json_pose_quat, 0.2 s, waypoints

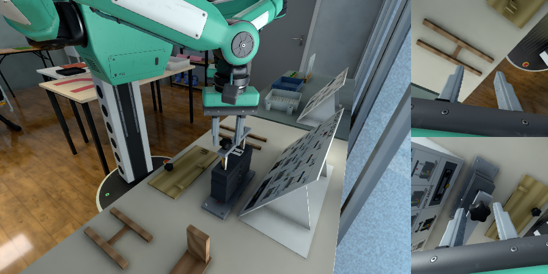R 635 -79 210, 0 0 -100, -68 -74 0, 40. L 452 133 201, -11 17 -98, -84 -55 -1, 45. Base. Camera 875 -399 462, -59 61 -53, 72 70 1
{"right": {"position": [0.635, -0.079, 0.210], "rotation": [0.000, 0.932, -0.364, 0.000], "gripper": 0.040}, "left": {"position": [0.452, 0.133, 0.201], "rotation": [0.052, -0.875, 0.473, 0.089], "gripper": 0.045}, "base": [0.000, 0.000, 0.000]}

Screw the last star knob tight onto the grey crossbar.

{"right": {"position": [0.634, -0.079, 0.208], "rotation": [0.000, 0.994, 0.109, -0.001]}, "left": {"position": [0.444, 0.055, 0.171], "rotation": [0.023, -0.955, 0.287, 0.067]}, "base": [0.000, -0.001, 0.000]}
